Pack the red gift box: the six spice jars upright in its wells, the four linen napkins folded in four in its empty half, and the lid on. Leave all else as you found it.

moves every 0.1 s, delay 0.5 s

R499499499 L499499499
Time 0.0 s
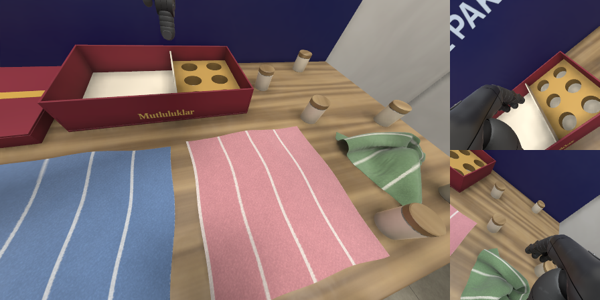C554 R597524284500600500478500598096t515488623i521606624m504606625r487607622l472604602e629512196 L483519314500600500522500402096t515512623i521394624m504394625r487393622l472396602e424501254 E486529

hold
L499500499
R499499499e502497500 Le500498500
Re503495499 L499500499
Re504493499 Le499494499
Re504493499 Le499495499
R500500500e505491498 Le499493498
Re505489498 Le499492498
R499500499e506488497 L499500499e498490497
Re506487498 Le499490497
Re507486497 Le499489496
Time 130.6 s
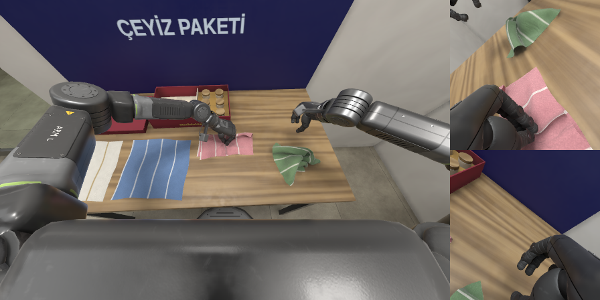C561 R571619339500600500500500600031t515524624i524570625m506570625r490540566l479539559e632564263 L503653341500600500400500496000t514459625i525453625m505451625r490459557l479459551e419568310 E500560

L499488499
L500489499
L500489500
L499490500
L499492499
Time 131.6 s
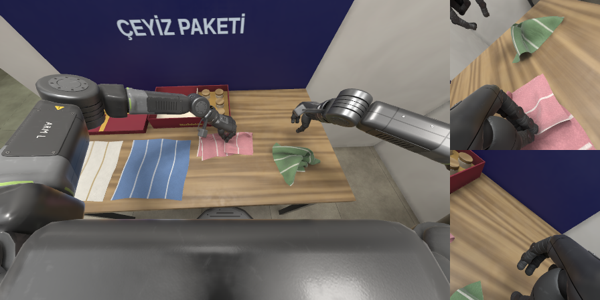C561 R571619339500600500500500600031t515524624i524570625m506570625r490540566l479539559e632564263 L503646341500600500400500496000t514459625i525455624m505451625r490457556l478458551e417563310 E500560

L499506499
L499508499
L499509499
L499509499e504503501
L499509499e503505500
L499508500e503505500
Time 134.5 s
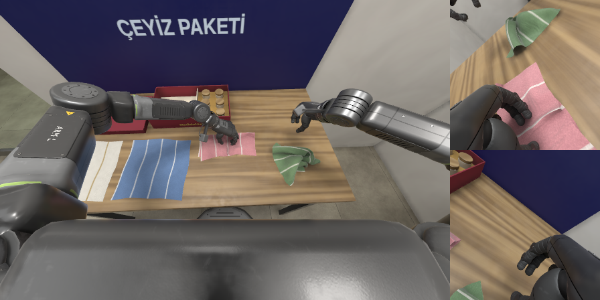C561 R571619339500600500500500600031t515524624i524570625m506570625r490540566l479539559e632564263 L503653341500600500400500496031t515475624i523427625m506431625r490460566l479461559e419568310 E500560

Li500503500
hold
hold
Li499502499
L499499499
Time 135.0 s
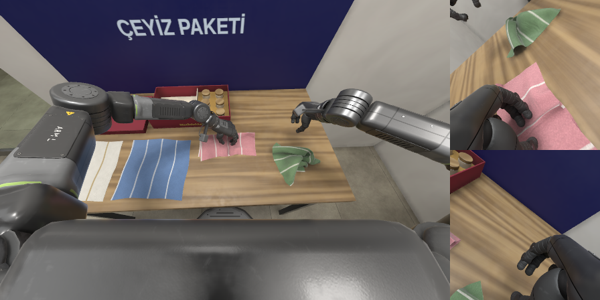C561 R571619339500600500500500600031t515524624i524570625m506570625r490540566l479539559e632564263 L503653341500600500400500496027t515472624i524429626m506432625r490460565l479461559e418568310 E500560

L499496499
L499494499i500499500
L500492500
L500493500
hold
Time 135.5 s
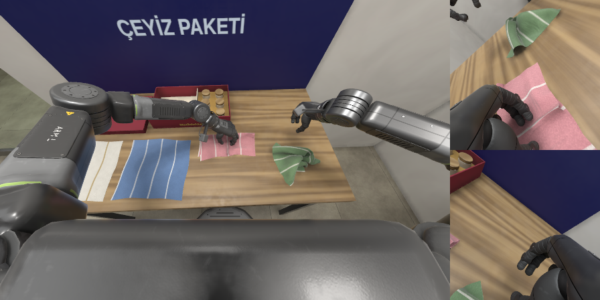C561 R571619339500600500500500600031t515524624i524570625m506570625r490540566l479539559e632564263 L503653341500600500400500496028t514475625i523432625m506431625r490460566l479461559e418568310 E500560

hold
hold
Lt501505500i500495500m500495500
Lt501510500i500489500m500490500
hold
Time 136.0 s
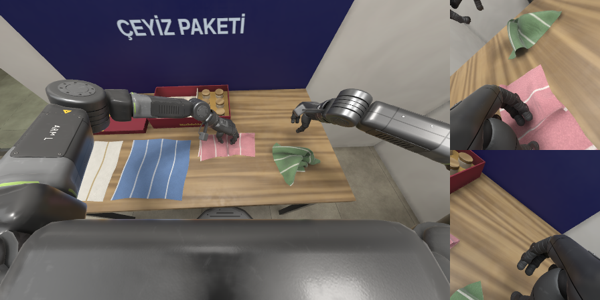C561 R571619339500600500500500600031t515524624i524570625m506570625r490540566l479539559e632564263 L503651341500600500400500496029t514475625i523431625m506431625r490460566l479461559e418566310 E500560

Lt500506500
Lm500498500
hold
hold
hold
hold
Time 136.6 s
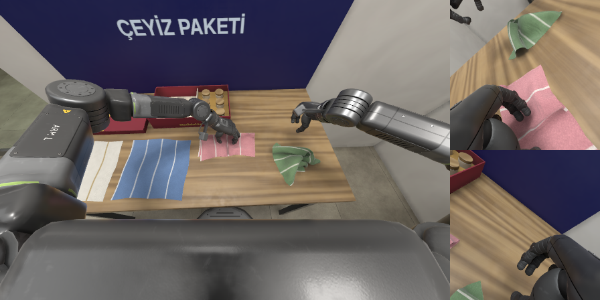C561 R571619339500600500500500600031t515524624i524570625m506570625r490540566l479539559e632564263 L503651341500600500400500496047t515484625i523421625m506422625r490460566l479461559e418566310 E500560

L500498498
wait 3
L500498499
L500499499
L500500499
L499502499
L499503499
L499505499
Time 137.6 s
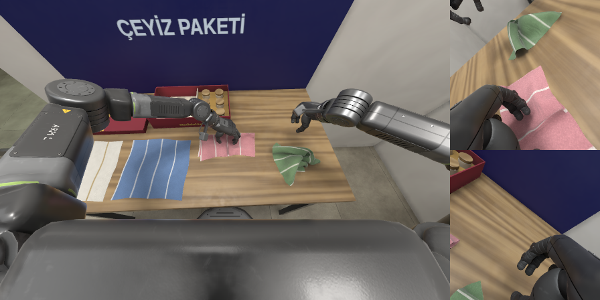C561 R571619339500600500500500600031t515524624i524570625m506570625r490540566l479539559e632564263 L503650341500600500400500496050t515486625i523420625m507421625r490460566l479461559e418566310 E500560

L499505499
L499504500
L499503500
L499502499
hold
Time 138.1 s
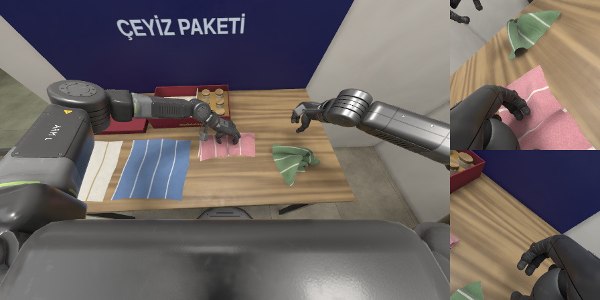C561 R571619339500600500500500600031t515524624i524570625m506570625r490540566l479539559e632564263 L503651340500600500400500496050t515486625i523420625m507421625r490460566l479461559e418567310 E500560

hold
L497502499t500494499i500505500m500505500
L496502499
L495502499t500495500
L494501498t500496500i500504500m500505500
L494501498i500504500
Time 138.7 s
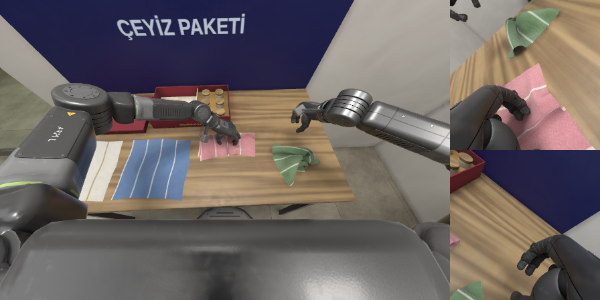C561 R571619339500600500500500600031t515524624i524570625m506570625r490540566l479539559e632564263 L503653341500600500400500496050t515486625i523421625m507421625r490460566l479461559e419568310 E500560

L494501499t500497500i500504500m500505500
L494501499t500497500i500504500m500505500
L494501499t500497500i500504500
L494501498t500497500i500504500m500505500
L494501498t500497500i500504500m500505500
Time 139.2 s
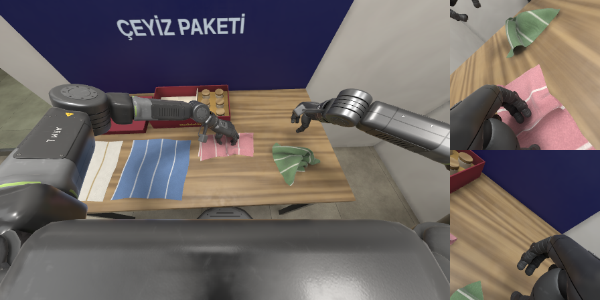C561 R571619339500600500500500600031t515524624i524570625m506570625r490540566l479539559e632564263 L502653341500600500400500496037t515479624i523426625m507428625r490460566l479461559e417569310 E500560

L494501499t500497500i500504500m500505500
L494501499t500497500i500504500m500505500
L494501499t500497500i500504500m500505500
L494501498t500497500i500504500m500505500
L494501498t500497500i500504500m500505500
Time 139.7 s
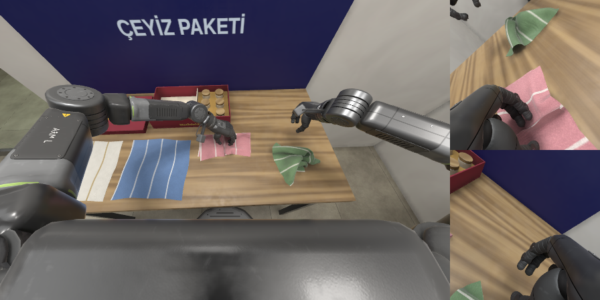C561 R571619339500600500500500600031t515524624i524570625m506570625r490540566l479539559e632564263 L500653341500600500400500496027t515475624i523431625m507434625r490460566l479461559e416569309 E500560

L494501498t500496500i500504500m500505500
L494501499i500504500m500505500
L494501499t500496500i500505500m500505500
Lt499496500i500505500m500505500
Lt499496500i500505500m500505500
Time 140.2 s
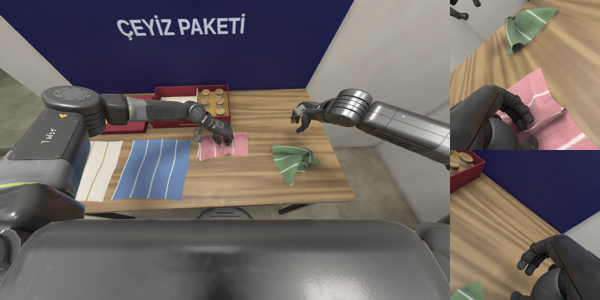C561 R571619339500600500500500600031t515524624i524570625m506570625r490540566l479539559e632564263 L499653341500600500400500496016t515470624i524436625m507442625r490460566l479461559e415569309 E500560

Lt500495500i500505500m500506500
Lt500495500i500506500
Lt500494500i500506500m499502500
Lt500497499i500507499m499501499
Lt500491497i499505498m499505497
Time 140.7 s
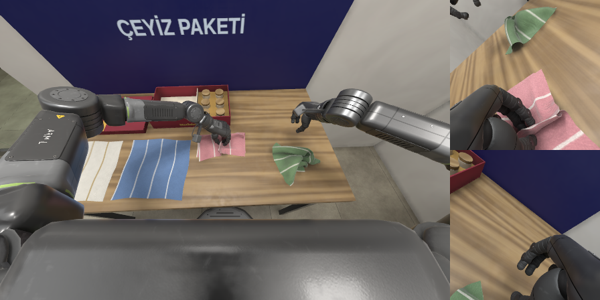C561 R571619339500600500500500600031t515524624i524570625m506570625r490540566l479539559e632564263 L497653341500600500400500496005t515466624i524443626m507449626r490460566l479461559e413569308 E500560

Lt502479493i497509496m499510495r500499498l500499498
Lt503469488i496512495m498515492r500500497l501500497
Lt504466485i496513494m498516491l501499497
Lr500500497l501499498
Lt504466485r500500497l500500498
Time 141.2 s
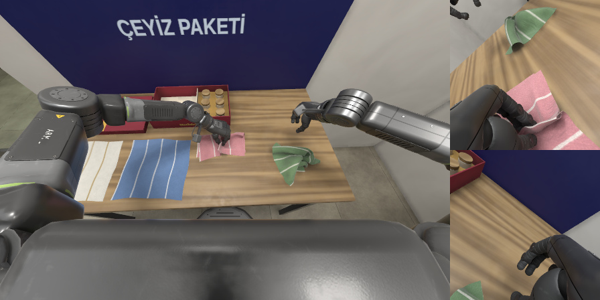C561 R571619339500600500500500600031t515524624i524570625m506570625r490540566l479539559e632564263 L497653341500600500400500496000t515465625i525449626m506451626r490460566l479461559e413569308 E500560

Li494510495r500500497l500500498
Lr500500497l500500498
Lr500500497l500499498
Li500514493l500499498
Lr499499498l500499498
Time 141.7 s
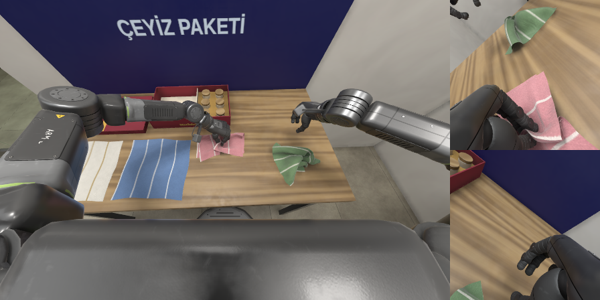C561 R571619339500600500500500600031t515524624i524570625m506570625r490540566l479539559e632564263 L497653341500600500400500496000t514465625i525454624m506452626r490460562l479460556e413569308 E500560

hold
L498501499l500499499e501497501
L498498499i501515494r500499499
L498493499
L498488499r500498499
L499485499
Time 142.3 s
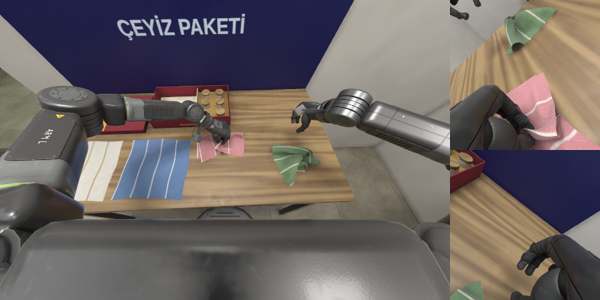C561 R571619339500600500500500600031t515524624i524570625m506570625r490540566l479539559e632564263 L497653341500600500400500496000t513464625i518450625m506451627r490460558l479459552e413568308 E500560

L499485498i496512494
L499483499
L499479500
L499476499i494509496
L499476499e496483500
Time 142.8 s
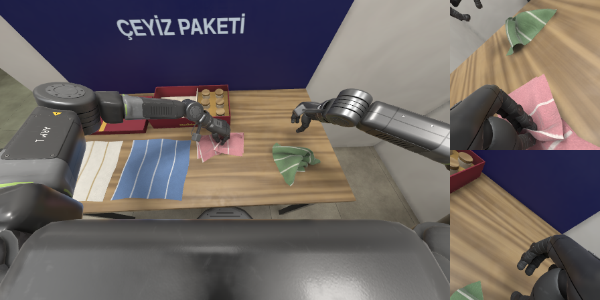C561 R571619339500600500500500600031t515524624i524570625m506570625r490540566l479539559e632564262 L497650340500600500400500496000t514464625i524452625m506451627r490458556l478458551e413566308 E500560

L499476499i495510495e498483501
L499476499i497513494
L499475498
L499475499
L500475499
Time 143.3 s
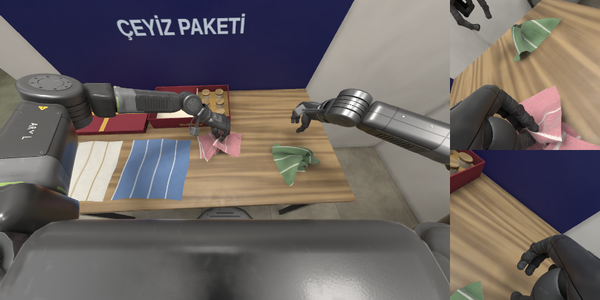C561 R571619339500600500500500600031t515524624i524570625m506570625r490540566l479539559e632564263 L497642340500600500400500496000t514463625i525453624m506451627r490457556l478458551e411561308 E500560

L500476499
L499475499e497484498
L499476499
L499479499
L499484498
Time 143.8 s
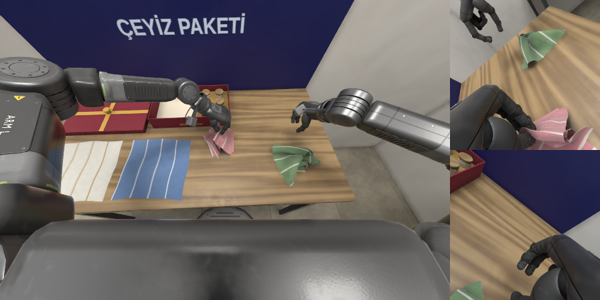C561 R571618339500600500500500600031t515524624i524570625m506570625r490540566l479539559e632564263 L497629340500600500400500496000t513463625i521451625m506451627r490457556l478458551e409553308 E500560

L499490499
L499495499
hold
hold
hold
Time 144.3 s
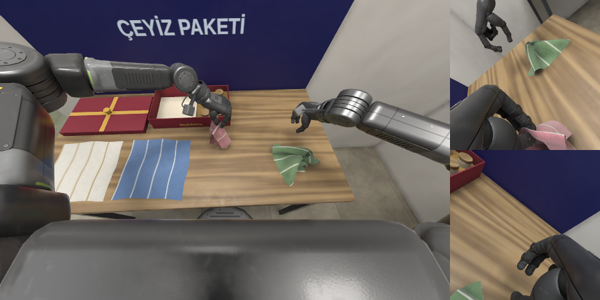C561 R571619339500600500500500600031t515524624i524570625m506570625r490540566l479539559e632564263 L497618340500600500400500496000t513463625i521451625m506451627r490457556l478458551e408547307 E500560

hold
hold
L498499498
hold
hold
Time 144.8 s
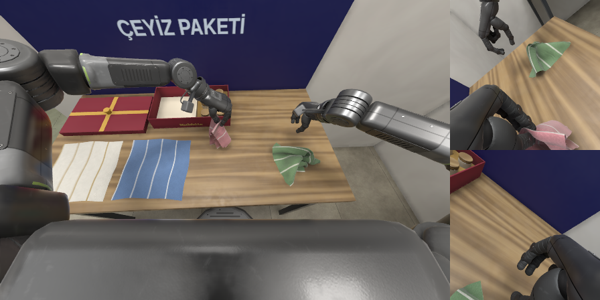C561 R571619339500600500500500600031t515524624i524570625m506570625r490540566l479539559e632564263 L497616340500600500400500496000t513463625i521451625m506451627r490457556l478458551e407546307 E500560

hold
hold
hold
hold
hold
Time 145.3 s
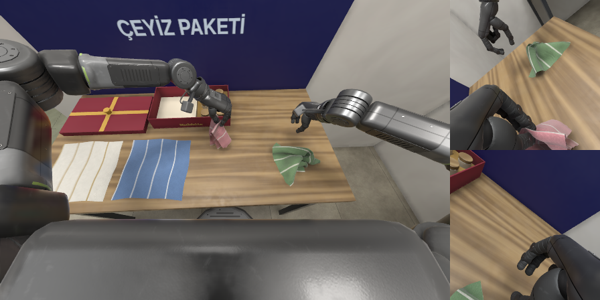C561 R571619339500600500500500600031t515524624i524570625m506570625r490540566l479539559e632564263 L497616340500600500400500496000t513463625i521451625m506451627r490457556l478458551e407546307 E500560

hold
hold
L498495500500497500500
L496491500500494500500
L492485501500490499500
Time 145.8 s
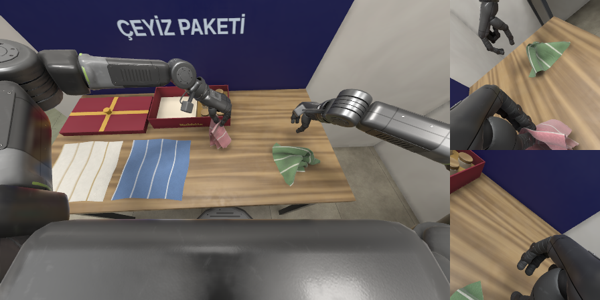C561 R571619339500600500500500600031t515524624i524570625m506570625r490540566l479539559e632564263 L497616340500600500400500496000t513463625i521451625m506451627r490457556l478458551e407546307 E500560

L490482501500487499500
L489480502501485500500e492475491
L490481502500485500500e494473491
L489482503500485500500
L488483503500485500500
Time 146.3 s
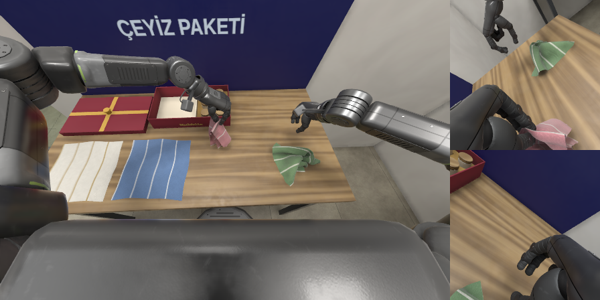C561 R571619339500600500500500600031t515524624i524570625m506570625r490540566l479539559e632564263 L496614340499600500400499491000t513463625i521451625m506451627r490457556l478458551e406544306 E500560

L487487503500485500500
L487489503500485500500
L487491503500485500500
L487493503500485500500
L486494503500485500500
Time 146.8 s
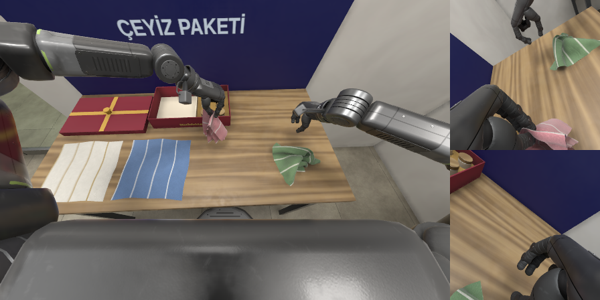C561 R571619339500600500500500600031t515524624i524570625m506570625r490540566l479539559e632564263 L491605342500600500406500466000t513463625i521451625m506451627r490457556l478458551e402533302 E500560

L486495504500485500500e492497493
L485496504500485500500e492501494
L485497504500485500500
L485497504500485500500
L485497504500485501500
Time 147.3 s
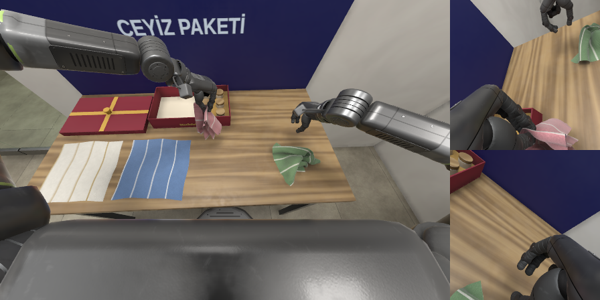C561 R571619339500600500500500600031t515524624i524570625m506570625r490540566l479539559e632564263 L485601344500600500418500443000t514463625i521451625m506451627r490457556l478458551e400524298 E500560

L485497504500485501500
L485496504500485500500
L485497504500486500500
L485497504500486500500
L485497504501485500500
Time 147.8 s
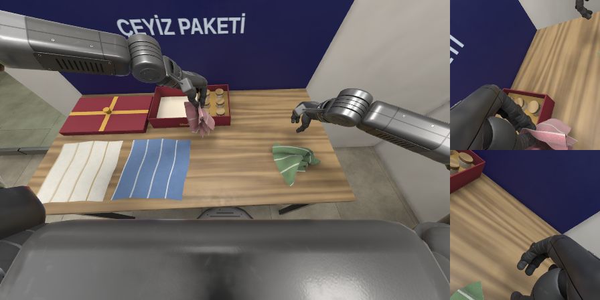C561 R571618339500600500500500600031t515524624i524570625m506570625r490540566l479539559e632564263 L478599347500600500436500423000t514463625i521451625m506451627r490457556l478458551e397523294 E500560

L485496504501485500500e499496497
L485496504500485500500e499498498
L485497504500485500500e497503499
L485498504500485500500e494508499
L485497504500485500500e496508500
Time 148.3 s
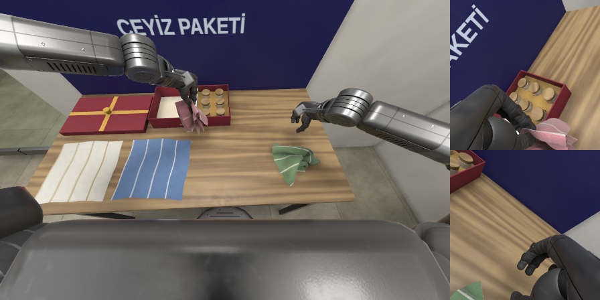C561 R571618339500600500500500600031t515524624i524570625m506570625r490540566l479539559e632564263 L471598349500600500457500410000t514463625i521451625m506451627r490457556l478458551e394522292 E500560

L485497504500485500500e497503499
L485497504500486500500e501499500
L488497503500488501500
L491498502500491501500
L495499500500495500500
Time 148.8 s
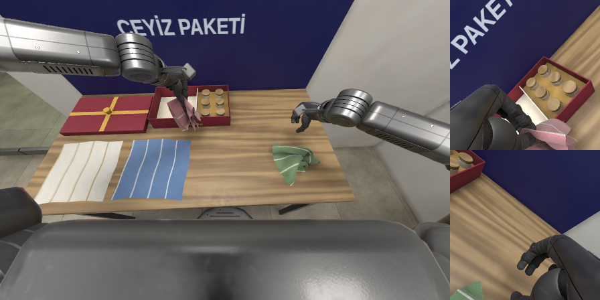C561 R571619339500600500500500600031t515524624i524570625m506570625r490540566l479539559e632564263 L463597352500600500482500402000t514463625i521451625m506451627r490457556l478458551e393523291 E500560

hold
L499499499
hold
hold
B503503500
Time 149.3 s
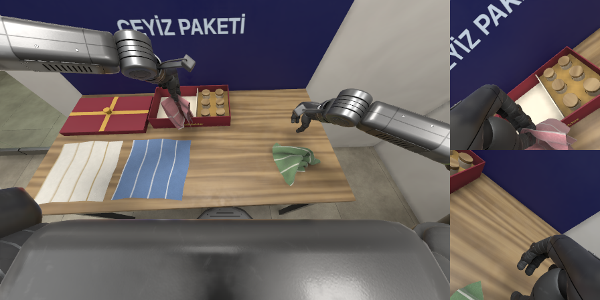C561 R571619339500600500500500600031t515524624i524570625m506570625r490540566l479539559e632564263 L458596354499600500503500400000t514463625i521450625m506451627r490457556l478458551e392523291 E500560

B512510500
B524521500
B534531500
B540537500
B541537499
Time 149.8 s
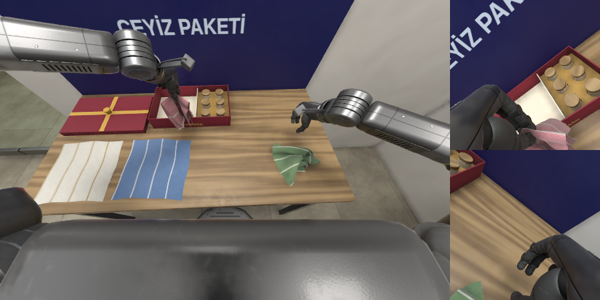C561 R571619339500600500500500600031t515524624i524570625m506570625r490540566l479539559e632564263 L457596354500600500503500400000t514463625i521450625m506451627r490457556l478458551e392524291 E500560

B536533499
B527525500
B514513500
hold
hold
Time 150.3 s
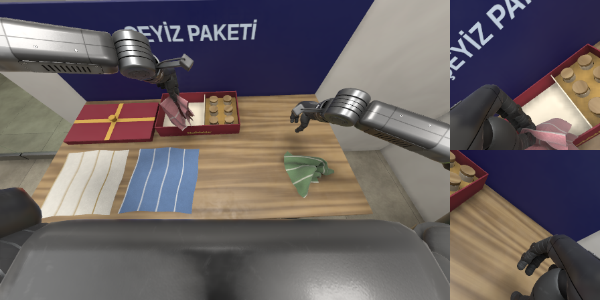C561 R570619339500600500500500600031t515524624i524570625m506570625r490540566l479539559e633564262 L456596354500600500504500400000t514463625i521450625m506451627r490457556l478458551e394524289 E500560

hold
hold
hold
hold
hold
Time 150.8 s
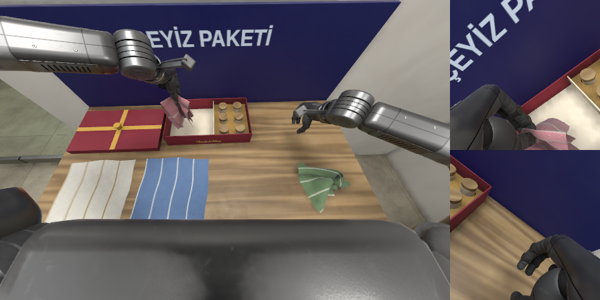C561 R572618338500600500500500600031t515524624i524570625m506570625r490540566l479539559e633564261 L458596352500600500503500400000t514463625i521450625m506451627r490457556l478458551e393523290 E500560

hold
hold
hold
hold
hold
